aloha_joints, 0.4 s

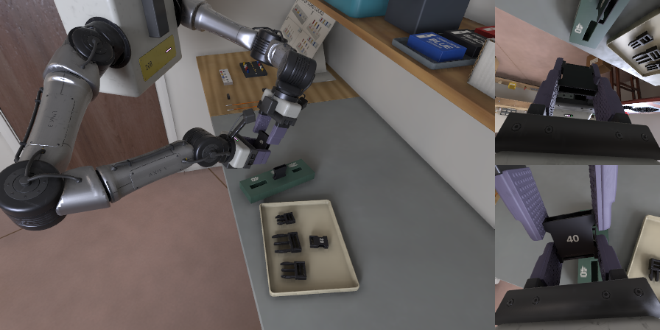R joints 42 70 -61 128 60 -25 9, 463 -210 129, 56 68 -47, 78 -63 0, 49. L joints 73 -6 -69 70 90 -89 124, 482 -186 170, -30 -37 -88, 78 -63 0, 49. Torso joints 271. Camera 633 -827 642, -23 72 -66, 96 29 -2
[1.282, -0.106, -1.210, 1.219, 1.572, -1.556, 2.163, 0.53, 0.732, 1.214, -1.060, 2.228, 1.048, -0.432, 0.153, 0.52, 0.271]

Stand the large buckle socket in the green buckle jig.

[1.282, -0.105, -1.210, 1.219, 1.572, -1.556, 2.164, 0.42, 0.732, 1.214, -1.060, 2.228, 1.049, -0.432, 0.153, 0.67, 0.271]
